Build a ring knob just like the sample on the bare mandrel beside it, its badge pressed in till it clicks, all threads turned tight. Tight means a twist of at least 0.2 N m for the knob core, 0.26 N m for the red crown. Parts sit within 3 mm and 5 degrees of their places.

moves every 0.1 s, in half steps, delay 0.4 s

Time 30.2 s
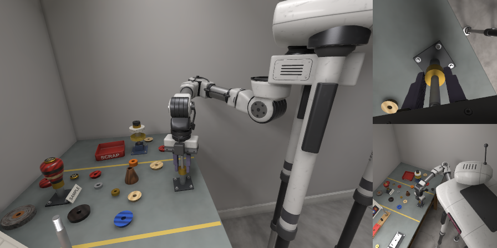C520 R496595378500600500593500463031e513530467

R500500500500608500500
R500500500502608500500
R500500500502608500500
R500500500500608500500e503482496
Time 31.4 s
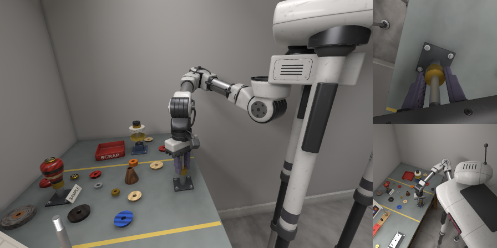C520 R496596378499600500425500434031e515519465

R500500500500558500500
R500500500500534500500
hold
R500500500500502500500
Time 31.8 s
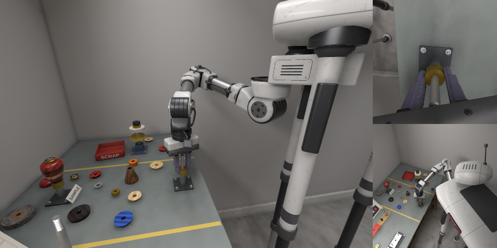C520 R496596378500600500410500457031e515518465

hold
hold
R500500500500500500510
R500500500500500500508
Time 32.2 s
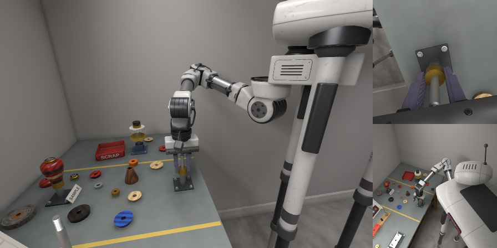C520 R496596378500600500402500482031e515516464

hold
hold
hold
hold
R500500500500488500500
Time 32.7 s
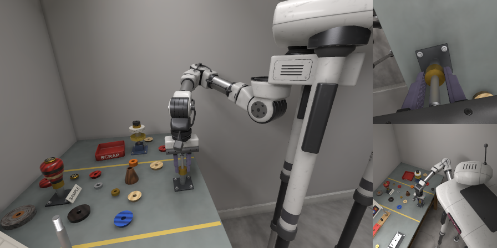C520 R496596378500600500401500483033e515516464

R500500500500460500500
R500500500500430500500
R500500500500408500500
R500500500500398500500e495528505
R500500500500394500500
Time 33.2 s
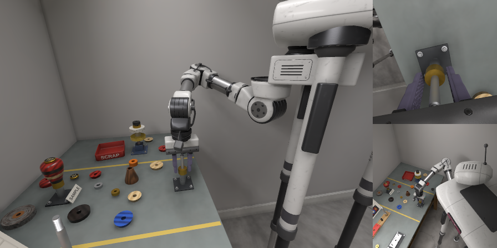C520 R496596378500600500402500480039e515516464

R500500502500392500500
R500500502500392500500
R500500500500392500500
R500500500500392500500
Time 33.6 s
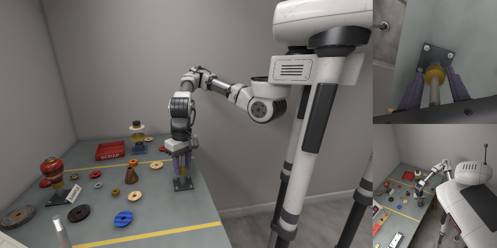C520 R496596378500600500432500427039e515520465

R500500500500392500500
R500500500500392500500
R500500500500392500500
R500500500500392500500
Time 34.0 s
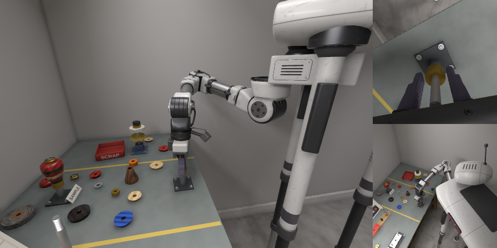C520 R496596378499600500505500400039e514525466

R500500500500392500500e498520502
R500500500500392498500
R500500500500392498500
R500500500500392500500
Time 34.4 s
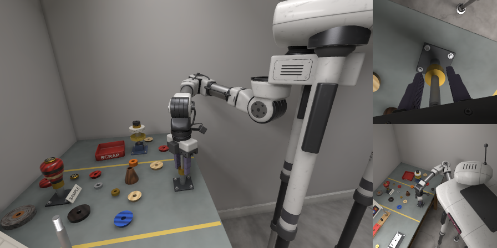C520 R496596378499600500575501434039e514528467

R500500500500394500500
R500500500500394500500
R500500500500392500500
R500500500500392500500
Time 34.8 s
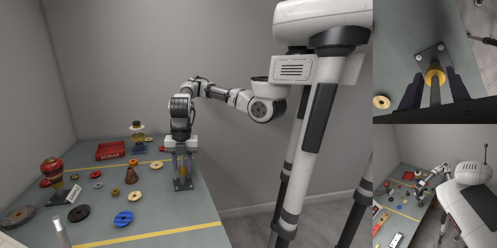C520 R496596378500600500600500507039e513532467

R500500500500396500500
R500500500500410500500
R500500500500432498500
R500500500500464498500e498510500
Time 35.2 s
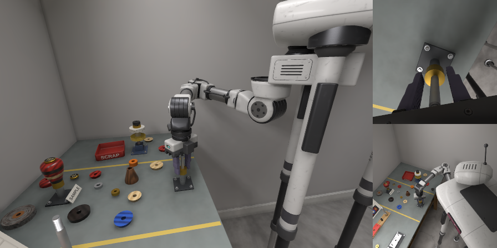C520 R496595378499600500565500576039e513534467

hold
hold
R500500500500500500480
hold
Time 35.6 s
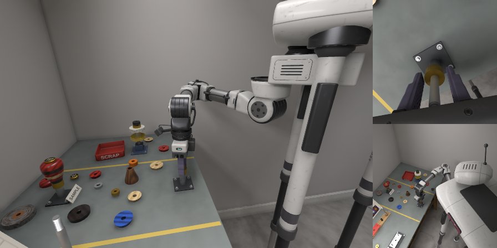C520 R496595378500600500502500600039e513537467

hold
hold
hold
hold
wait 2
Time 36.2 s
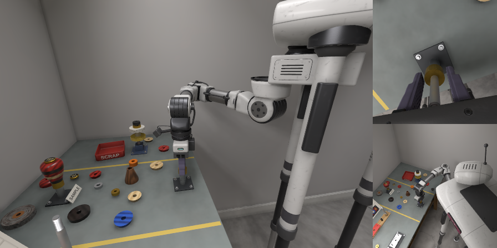C520 R496595378500600500500500600039e513537467

R500500502500530500500
R500500502502560502500
R500500502502582502500
R500500502500594500500
R500500502500598500500e502492500
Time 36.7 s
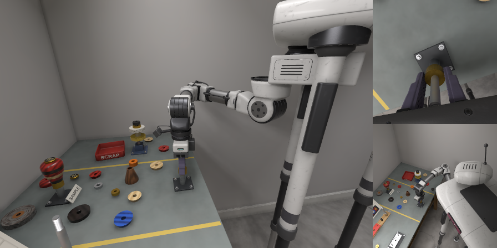C520 R496595378500600500503500600031e513537467

R500500502500600500500
R500500500500600500500
R500500500502600500500e498490498
R500500500502600500500
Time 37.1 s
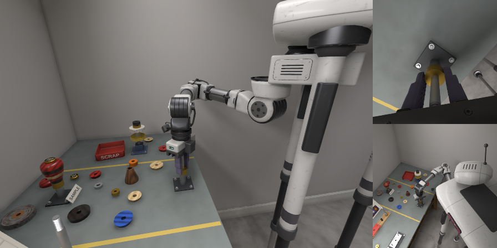C520 R496596378500600500560500580031e513535467

R500500500500600500500
R500500500500600502500
R500500500500600502500
R500500500500600500500e501488496
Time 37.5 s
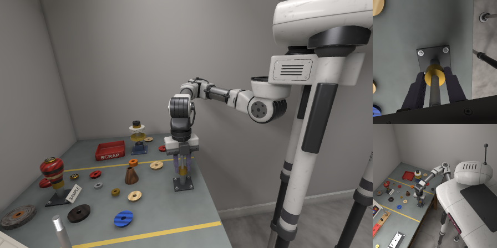C520 R496596378500600500598500519031e513533467

R498500500502600500500
R498500500502600500500
R498500500502600502500e500486498
R498500500502592502500
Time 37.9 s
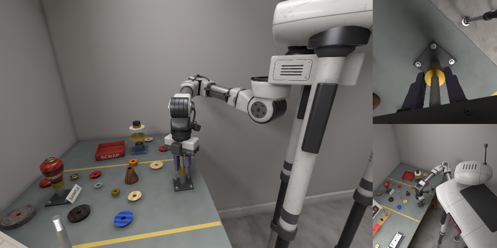C520 R496596378500600500585500448031e514530467

R498500500502584502500
R498500500502576500500
R498500500502568500500
R498500500502560500500
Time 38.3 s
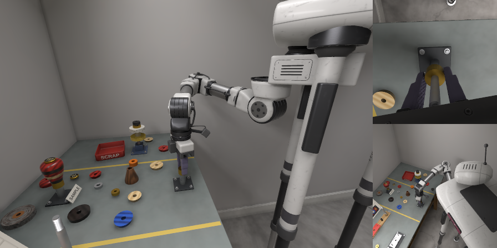C520 R496596378500600500529500404031e514527466

R498500500500554502500
R498500500502546502500e500496502
R498500502502540500500
R498500500500536500500
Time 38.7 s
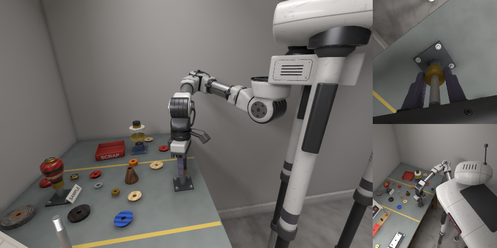C520 R496596378500600500476500403031e514524466

R498500500500534500500
R498500500500532500500
R498500500500528500500
R498500500500526500500
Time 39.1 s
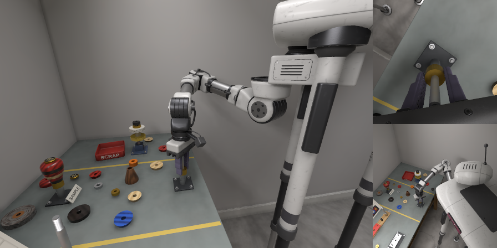C520 R496596378500600500445500416031e514523466

R498500500500524500500
R498500500500518500500
R500500500500510500500
R500500502500508500500
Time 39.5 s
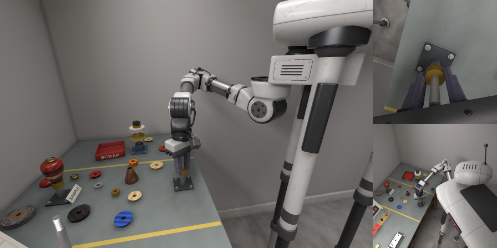C520 R496596378500600500428500430031e514521465

R500500502500508500500
R498500500500508500500
R498500500500506500500
R498500500500506500500
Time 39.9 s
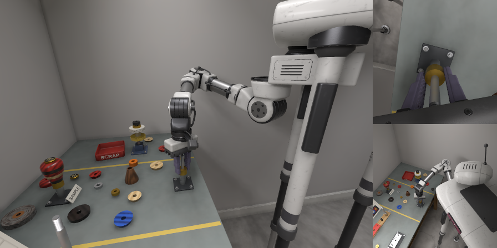C520 R496596378500600500421500439031e515520465

R500500500500500500500
hold
hold
hold
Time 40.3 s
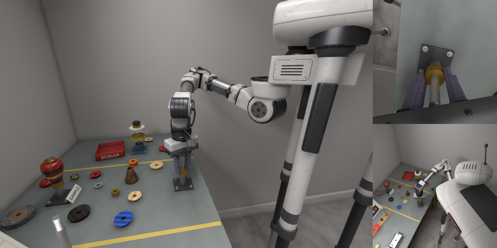C520 R496596378500600500419500442031e515520465

hold
R500500500500498500511
hold
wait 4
R500480500
